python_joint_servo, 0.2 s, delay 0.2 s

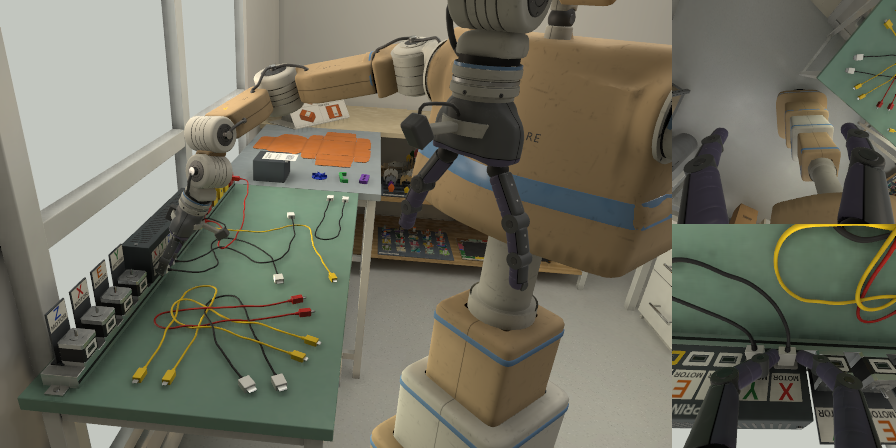R joints 71 52 -89 76 -57 -30 56, 492 -482 55, 35 -25 -90, 62 79 2, 17, tips 0 -12 145, 0 21 146. L joints 140 13 -120 97 -68 46 -100, 377 161 362, 0 0 -100, 0 -100 0, 126, tips 0 75 146, 0 -74 147. Torso joints 555. Base. Camera 748 447 583, -54 -73 -42, -81 58 5
right.servo_j([1.232, 0.908, -1.556, 1.329, -1.000, -0.521, 0.977])
right.gripper.move(0.017)
right.move_thumb(0.000, -0.012, 0.145)
right.move_index(0.000, 0.021, 0.146)
left.servo_j([2.444, 0.226, -2.087, 1.689, -1.192, 0.796, -1.747])
left.gripper.move(0.126)
left.move_thumb(0.000, 0.075, 0.146)
left.move_index(0.000, -0.074, 0.147)
torso.move(0.555)
base.move(0.000, 0.000, 0.000)

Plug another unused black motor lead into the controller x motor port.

right.servo_j([1.269, 0.955, -1.506, 1.402, -1.149, -0.488, 1.091])
right.gripper.move(0.018)
right.move_thumb(0.000, -0.017, 0.145)
right.move_index(0.000, 0.020, 0.146)
left.servo_j([2.448, 0.231, -2.082, 1.699, -1.193, 0.794, -1.741])
